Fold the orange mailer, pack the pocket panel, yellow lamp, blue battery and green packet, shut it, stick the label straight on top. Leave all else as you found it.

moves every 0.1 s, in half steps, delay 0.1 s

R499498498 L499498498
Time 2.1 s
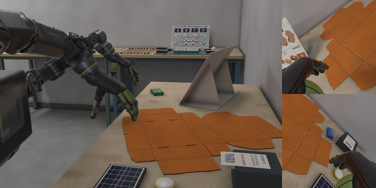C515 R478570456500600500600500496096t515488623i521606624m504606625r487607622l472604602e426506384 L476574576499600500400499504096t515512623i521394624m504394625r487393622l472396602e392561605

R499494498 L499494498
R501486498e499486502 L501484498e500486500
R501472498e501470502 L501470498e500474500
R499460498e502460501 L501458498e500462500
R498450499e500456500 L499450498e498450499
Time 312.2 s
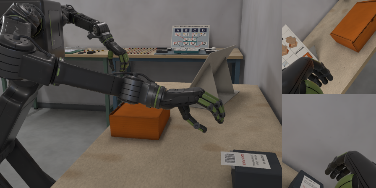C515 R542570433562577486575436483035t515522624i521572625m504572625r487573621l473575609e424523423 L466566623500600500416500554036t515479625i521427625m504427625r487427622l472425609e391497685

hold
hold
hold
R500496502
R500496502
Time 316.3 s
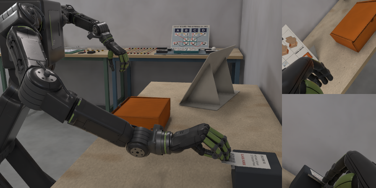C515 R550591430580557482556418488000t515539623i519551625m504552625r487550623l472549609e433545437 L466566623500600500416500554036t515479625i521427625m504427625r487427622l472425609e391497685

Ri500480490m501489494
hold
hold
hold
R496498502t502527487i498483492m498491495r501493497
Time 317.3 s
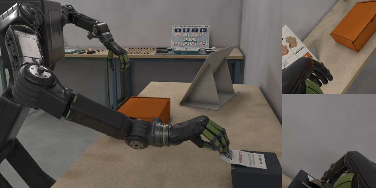C515 R549584431580557483556418488000t516541623i523550625m504550624r488545620l472548609e431542434 L466566623500600500416500554036t515479625i521427625m504427625r487427622l472425609e391497685

R508418498t502516493r500501501
R510418500t503516494i500486494
R508416498t503515494
R506422498
R502450498
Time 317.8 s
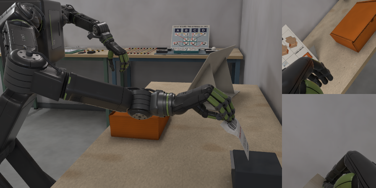C515 R552563430580557483556418488000t515540623i517551625m504550625r488545620l472548609e429532428 L466566623500600500416500554036t515479625i521427625m504427625r487427622l472425609e391497685

R500482500
hold
Rt501515494m501497498
hold
hold
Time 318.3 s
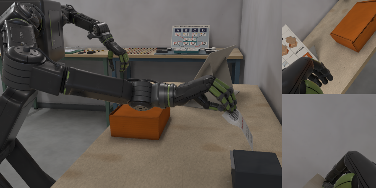C515 R552559430580557483556418488000t515540623i517551625m504550624r488545620l472548609e428529427 L466566623500600500416500554036t515479625i521427625m504427625r487427622l472425609e391497685

R496496500
Rm500496498
Ri503485493
hold
hold
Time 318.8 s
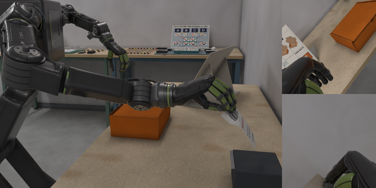C515 R552559430580557483556418488000t515540623i517550625m504550624r488545620l472548609e428529427 L466566623500600500416500554036t515479625i521427625m504427625r487427622l472425609e391497685

R463500525498490512500
R428502548493480524500
R414502553493476528500t500514495
R416502555493476530500
R418504557493476530500
